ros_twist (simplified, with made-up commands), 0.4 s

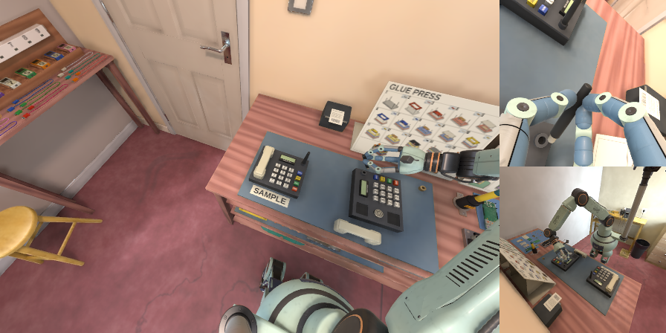R 518 -33 949, 15 81 -57, 98 -6 17, 5, tips 0 -16 147, 6 5 146, -6 5 146. Base. Camera 33 235 1508, 44 18 -88, 38 -92 0

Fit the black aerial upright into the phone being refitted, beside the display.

twist: {linear: {x: 0.007, y: -0.062, z: 0.031}, angular: {x: 0.85, y: 0.01, z: -0.30}}
gripper: {position: 0.000}
thumb: {thumb_x: 0.000, thumb_y: 0.000, thumb_z: 0.000}
index: {index_x: 0.000, index_y: 0.000, index_z: 0.000}
middle: {middle_x: 0.000, middle_y: 0.000, middle_z: 0.000}
cmd_vel: {linear: {x: 0.000, y: 0.000}, angular: {z: 0.000}}
